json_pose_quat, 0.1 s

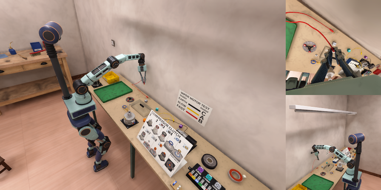R 696 -64 242, -3 -32 -95, 74 -64 19, 11. Base. Camera -185 -1107 1048, 52 62 -59, 79 -62 5
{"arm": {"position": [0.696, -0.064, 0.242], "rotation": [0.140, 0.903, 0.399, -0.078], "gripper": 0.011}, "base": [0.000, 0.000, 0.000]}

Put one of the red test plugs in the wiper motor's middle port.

{"arm": {"position": [0.696, -0.063, 0.276], "rotation": [0.105, 0.930, 0.349, -0.042], "gripper": 0.000}}
